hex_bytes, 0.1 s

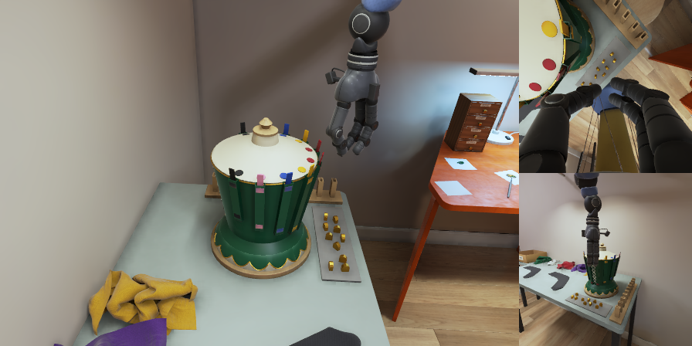R 216 356 719, 0 100 -3, 81 1 59, 13, tips 0 -18 176, 15 17 178, -15 17 178. Base. Camera 619, 1 52 85, 100 -3 0

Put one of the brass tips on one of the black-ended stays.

7428289157F980D8F1EA0800800800800800800800800800800800800
